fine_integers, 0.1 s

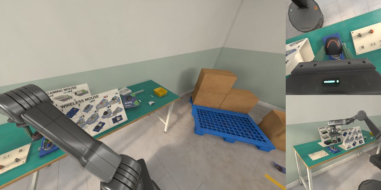R 476 467 148, -34 -1 -94, -2 100 0, 56. Base. Head -20 34. Camera -85 -28 687, 77 -29 -57, -35 -94 0
47564,46670,14795,308,-27918,28,5596,0,0,0,-3523,6006

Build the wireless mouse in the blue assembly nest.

47581,46632,9490,2374,-27816,406,4695,-4,-14,1,-3523,6006
